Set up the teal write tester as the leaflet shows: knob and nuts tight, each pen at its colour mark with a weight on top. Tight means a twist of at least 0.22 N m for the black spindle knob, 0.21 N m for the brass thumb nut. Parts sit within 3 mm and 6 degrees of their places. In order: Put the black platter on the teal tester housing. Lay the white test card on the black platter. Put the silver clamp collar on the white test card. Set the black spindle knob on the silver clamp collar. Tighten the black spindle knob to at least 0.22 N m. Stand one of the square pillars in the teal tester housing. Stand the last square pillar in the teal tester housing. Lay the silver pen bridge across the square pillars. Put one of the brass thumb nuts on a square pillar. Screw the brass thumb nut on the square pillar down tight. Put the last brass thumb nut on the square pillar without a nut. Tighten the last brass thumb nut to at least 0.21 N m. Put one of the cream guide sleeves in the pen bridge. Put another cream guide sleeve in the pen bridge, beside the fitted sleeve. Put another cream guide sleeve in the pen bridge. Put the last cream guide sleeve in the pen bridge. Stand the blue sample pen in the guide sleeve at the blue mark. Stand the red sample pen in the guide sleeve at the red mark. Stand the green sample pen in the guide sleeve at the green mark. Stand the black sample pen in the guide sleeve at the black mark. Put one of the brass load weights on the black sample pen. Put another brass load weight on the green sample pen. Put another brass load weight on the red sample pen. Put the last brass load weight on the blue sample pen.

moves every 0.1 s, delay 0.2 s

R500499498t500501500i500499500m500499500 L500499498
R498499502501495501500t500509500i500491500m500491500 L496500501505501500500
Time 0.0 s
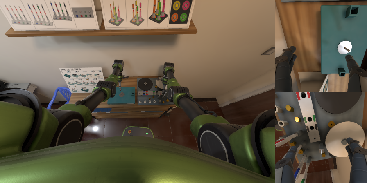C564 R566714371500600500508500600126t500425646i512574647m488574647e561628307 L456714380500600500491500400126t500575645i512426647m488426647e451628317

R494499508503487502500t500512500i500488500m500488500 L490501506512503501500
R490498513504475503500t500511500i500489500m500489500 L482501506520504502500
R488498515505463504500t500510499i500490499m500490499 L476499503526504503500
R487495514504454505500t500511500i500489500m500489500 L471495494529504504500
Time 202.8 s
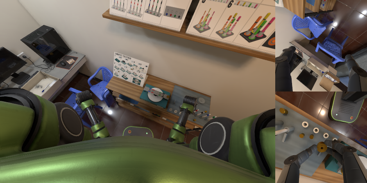C564 R601711315493600500404493475018t500482644i512517646m488518647e550655233 L390692318465582545487544411126t500575645i512426647m488426647e455653235

R430492546504472501500
R429493546504472501500
R429494546504472502500
R429496546503473502500
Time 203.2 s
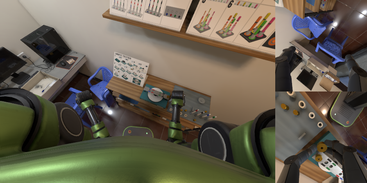C564 R578709330493600501416494445018t500482644i512517646m488518647e554655235 L390692318465582545487544411126t500575645i512426647m488426647e455653235

R429497546503473502500
R429498546502473501500
R429499546502473501500
R429500546501473501500
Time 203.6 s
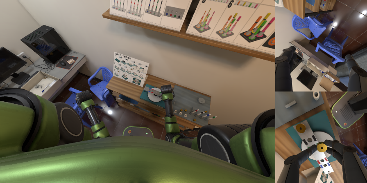C564 R554708346491600500437495422018t500482644i512517646m488518647e555655246 L390692318465582545487544411126t500575645i512426647m488426647e455653235

R429501545501473501500
R430503544501474501500
R435505541501476501500
R447508533501480501500
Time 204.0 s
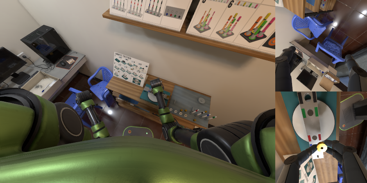C564 R531708361492600498464495407018t500482644i512517646m488518647e551653261 L390692318465582545487544411126t500575645i512426647m488426647e455653235

R462510524501485501500
R478508513
hold
R497500501
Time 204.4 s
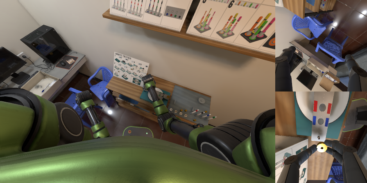C564 R517712370492600497482495402018t500482644i512517646m488518647e546650272 L391692318465582545487544411126t500575645i512426647m488426647e455653235

Rt500506498i500497499m500491497
hold
Rt500507498
Ri500496499
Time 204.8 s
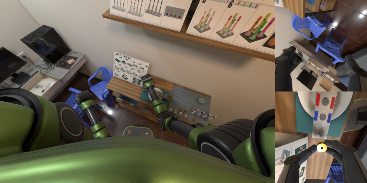C564 R516712370491600497483496402019t500482645i512517646m488518647e545649273 L390692318465582545487544411126t500575645i512426647m488426647e455653235

hold
hold
hold
R502499499
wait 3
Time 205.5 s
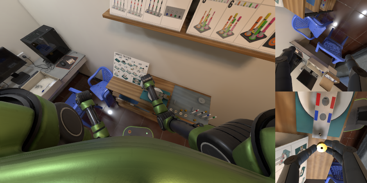C564 R516712371491600497483496402019t500482645i512517646m488518647e545649273 L390692318465582545487544411126t500575645i512426647m488426647e455653235

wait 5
R506502498
R511504496501500500500
R516506495502500501500
R516505496
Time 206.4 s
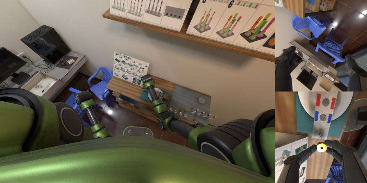C564 R518713370491600497483496402019t500482645i512517646m488518647e546650272 L391692318465582545487544411126t500575645i512426647m488426647e455653235

R512504497
R506504498501500500500
R502505499
R501507499
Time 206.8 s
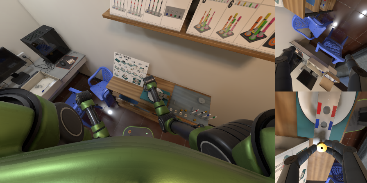C564 R521714369490600499483497401019t500482645i512517646m488518647e547651270 L390692318465582545487544411126t500575645i512426647m488426647e455653235

hold
hold
hold
hold
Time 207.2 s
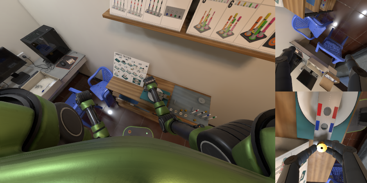C564 R522716369490600499483498401019t500482645i512517646m488518647e548651270 L391692318465582545487544411126t500575645i512426647m488426647e455653235

R500501499
R500502499500502500500
R500501499500514500500
R501500499500529500500
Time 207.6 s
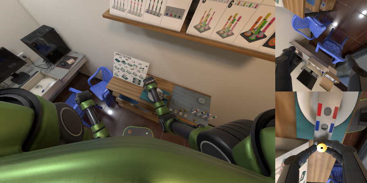C564 R522717370490600499482498402019t500482645i512517646m488518647e547651270 L390692318465582545487544411126t500575645i512426647m488426647e455653235

R501500498500547500500t500508497m500490496
R501500498500561500500t500510497i500495499m500489496
R501500498500570499500t500511496i500494498m500488495
R501500498500574499500
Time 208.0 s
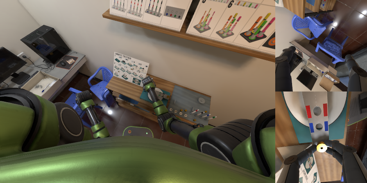C564 R522717369491599504434497425018t500482645i512516646m488518646e545650272 L390692318465582545487544411126t500575645i512426647m488426647e455653235

R500499498500574499500
R500499497500574499500t500511496m500488496
R500499497499574499500t500512496i500494498m500487496 L501499499
R499499497499575499500
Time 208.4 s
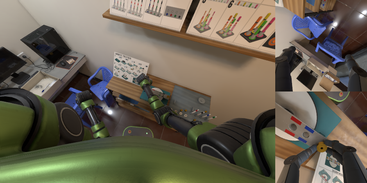C564 R522717369497599510400497501018t500482644i512516646m488518646e539644283 L391692318465582545487544411126t500575645i512426647m488426647e455653235

R499499498498575500500m500487495
R499499498498574500500
R499499498498574500500
R499499498499574500500
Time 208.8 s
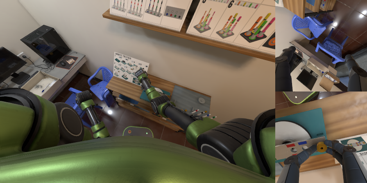C564 R521717369504599510428497569018t500482644i512516646m488518646e535634299 L391692318465582545487544411126t500575645i512426647m488426647e455653235

R499499498499575501500
R499499498499575501500
R499499499499575502500
R499499500499575502500
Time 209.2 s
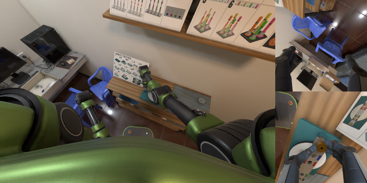C564 R521717368511599502515496599018t500482644i512516646m488518646e537626308 L391692318465582545487544411126t500575645i512426647m488426647e455653234

R500499500500575502500
R500499500500575502500
R500499500500575502500
R500499500501575502500
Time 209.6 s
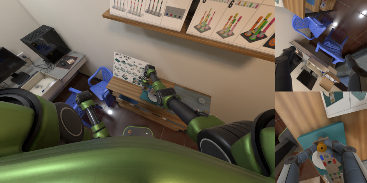C564 R521717369509599494578496562018t500482644i512516646m488518646e544633302 L391692318465582545487544411126t500575645i512426647m488426647e455653234

R500499500501575502500
R501499500501575501500
R502499500501574501500
R502499499502573501500
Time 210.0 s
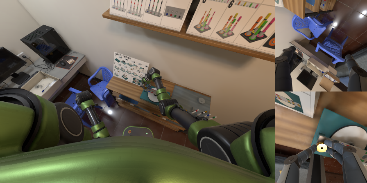C564 R521717369501599489596496471018t500482644i512516646m488518646e549643288 L391692318465582545487544411126t500575645i512426647m488426647e455653235

R502499499502565501500
R501500498503554501500t500508498i500495499m500490497
R501500499502535501500t500503499i500498499m500497499
R500500499502519500500t500499500i500501500m500501500
